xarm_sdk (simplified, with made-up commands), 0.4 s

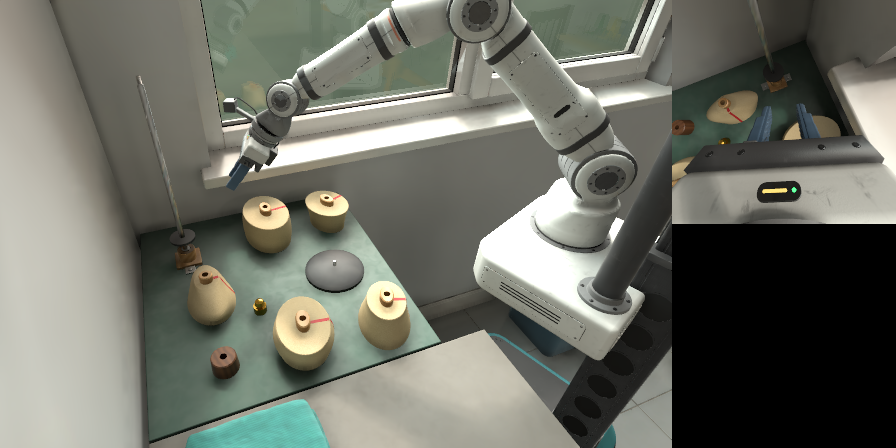R 604 511 212, 36 46 -81, 79 -61 0, 35. Base. Camera -159 886 721, 59 -52 -61, -66 -75 0
arm.set_servo_cartesian([603.5, 511.3, 211.6, 179.7, -36.1, 52.6])
arm.set_gripper_position(273)
base.move(0.0, 0.0, 0.0)

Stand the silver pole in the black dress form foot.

arm.set_servo_cartesian([635.7, 587.1, 164.8, 179.8, -39.9, 53.7])
base.move(-0.2, 0.0, 0.0)
